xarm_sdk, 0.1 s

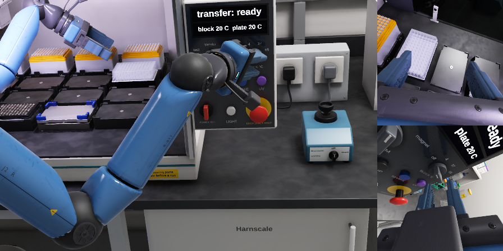R 721 -231 249, 94 25 -24, 32 -31 90, 25. L 711 352 160, 65 -45 -62, -57 -82 0, 94. Camera -41 -1005 655, 54 72 -44, 77 -63 -8
right.set_servo_cartesian([721.1, -230.8, 248.7, 105.3, -21.9, 99.3])
right.set_gripper_position(226)
left.set_servo_cartesian([710.8, 352.5, 159.6, -179.6, -51.7, -35.1])
left.set_gripper_position(850)

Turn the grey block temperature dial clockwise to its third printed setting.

right.set_servo_cartesian([723.2, -228.4, 248.9, 102.9, -19.2, 100.1])
left.set_servo_cartesian([711.0, 352.4, 159.5, -179.6, -51.7, -35.1])
